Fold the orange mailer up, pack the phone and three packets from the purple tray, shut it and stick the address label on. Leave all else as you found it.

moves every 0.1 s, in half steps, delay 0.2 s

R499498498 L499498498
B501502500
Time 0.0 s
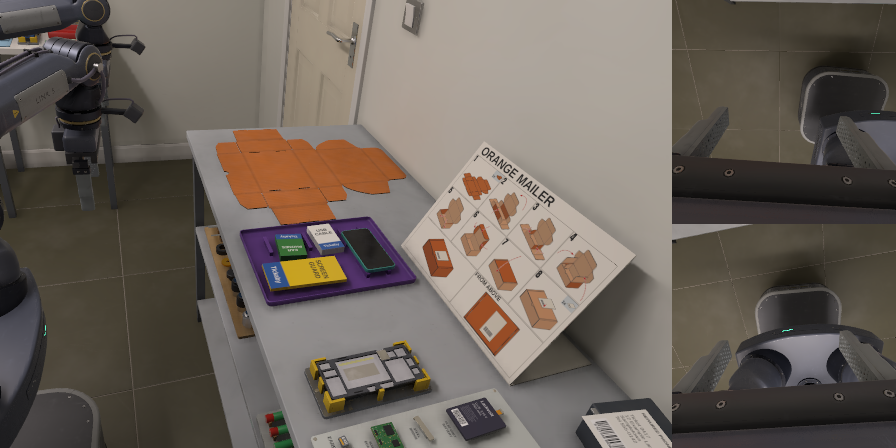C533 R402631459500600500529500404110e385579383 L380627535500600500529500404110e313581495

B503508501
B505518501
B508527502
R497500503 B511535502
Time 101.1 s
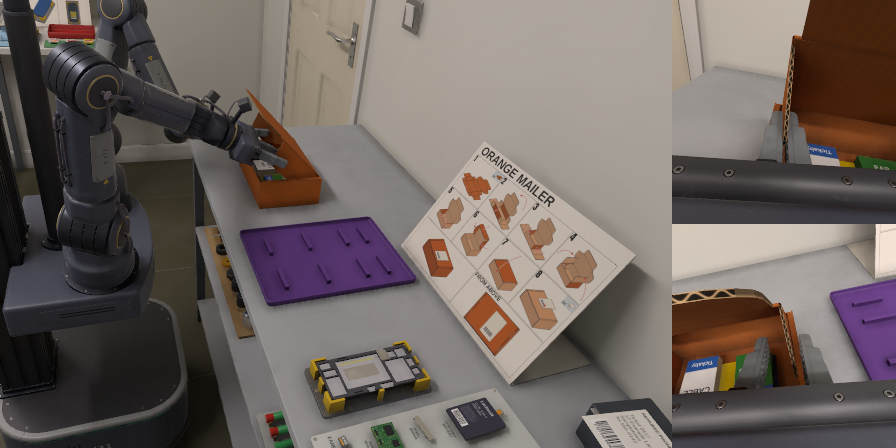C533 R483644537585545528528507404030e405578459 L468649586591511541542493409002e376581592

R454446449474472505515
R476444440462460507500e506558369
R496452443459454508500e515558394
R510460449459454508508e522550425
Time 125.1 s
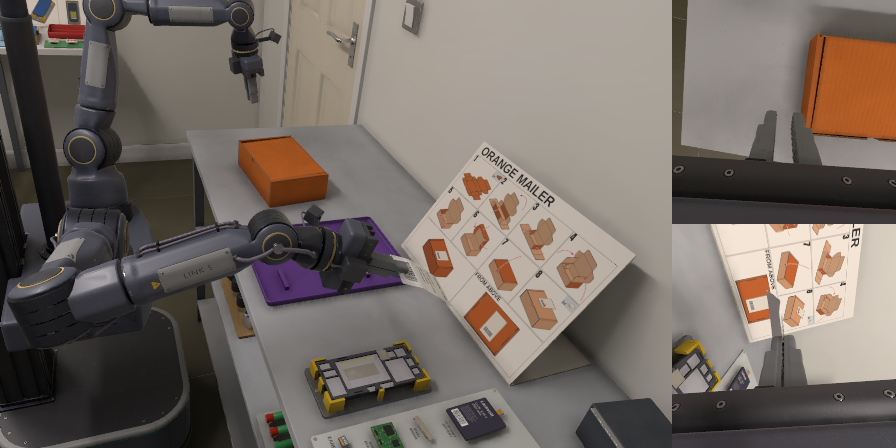C533 R542631423593531519530405506000e416633387 L456632598516598508547500412015e369581585

R449498598498494501500e488464508
R441498613499494502500e491458511
R439498620499492502500e498458515
R441500617501492502500e507462517
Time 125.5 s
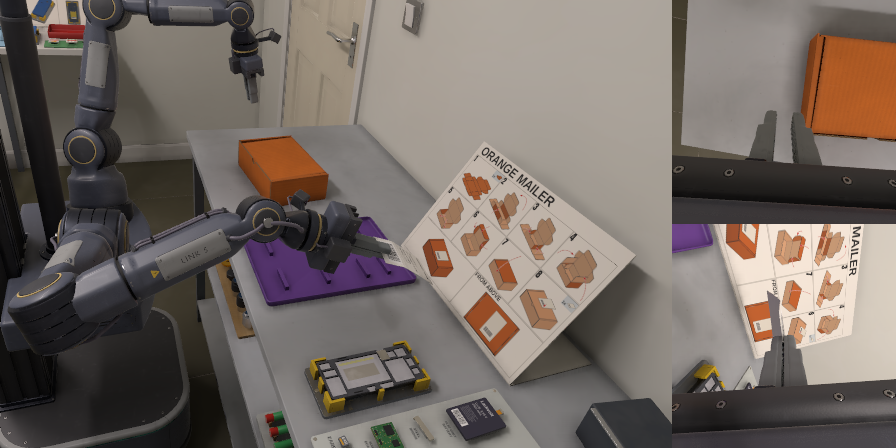C533 R534631439593531521530405507000e416635386 L456632598516598508547500412015e369581585

R439500620501492502500e516462520
R439500618499492502500
R439500620499492502500
R439498620500492500500
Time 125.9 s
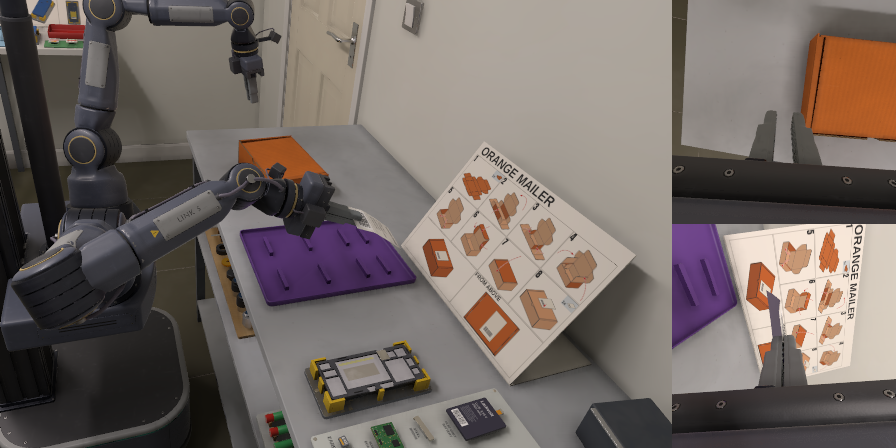C533 R523631463591533526531405509000e418627390 L456632598516598508547500412015e369581585

R439500618500492500500
R439500618499492502500
R439500620499492502500
R441500617499492502500
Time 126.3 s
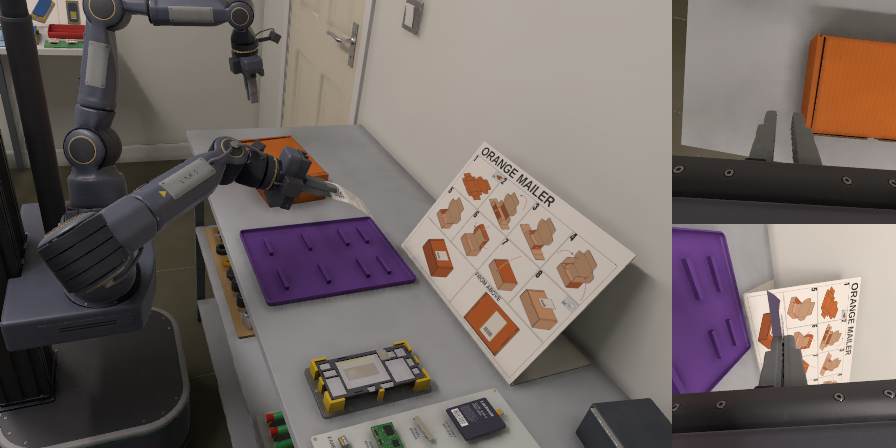C533 R511632488589533530531406511000e424617398 L456632598516598509547500412015e369581585

R439500618501492502500
R439500614499494502500 L501500498500504500500
R448500599499494502500e492430594 L508504491501516502500
R454498586500494500500e489444584 L517508487501528504500
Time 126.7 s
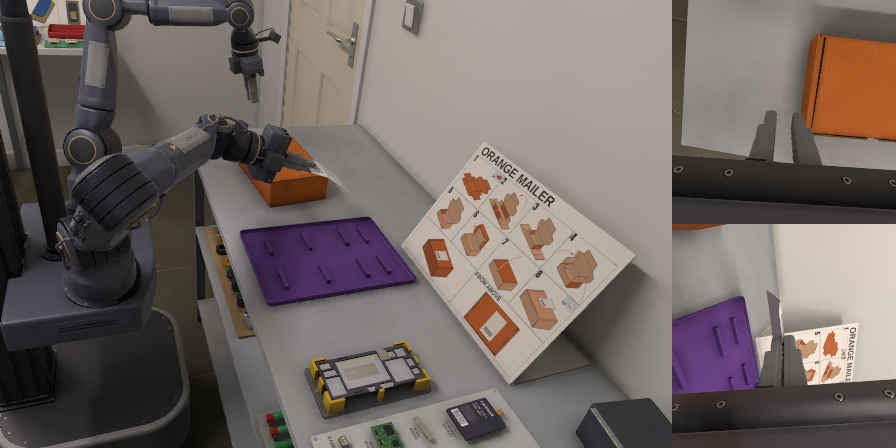C533 R501632509587535534532406513000e431602414 L456632598516598509547500412015e369581585

R457498581501494502500e521474571 L524510483501538504500
R454498586501494502500e561500568 L529512479502546506500
R451502596499492502500e581516578 L534514473502552506500
R444502608499492502500e584520601 L539518470502560508500
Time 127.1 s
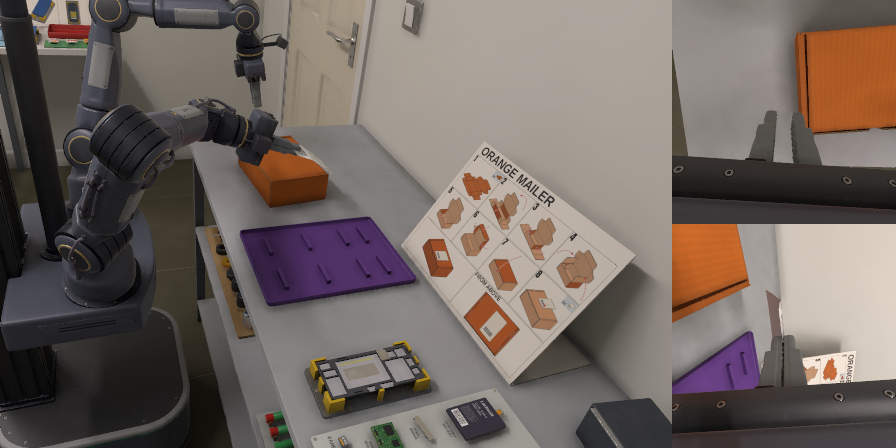C533 R492632528586535536532406514000e431591431 L460634596515599506531501405015e373581585

R439502614499492502500e573522616 L541520469502564508500
R441504611500492500500e558520621 L542520467502568508500
R448512599500492500500e539520612 L542520467502568508500
R463524565e525518578 L543518469502568508500
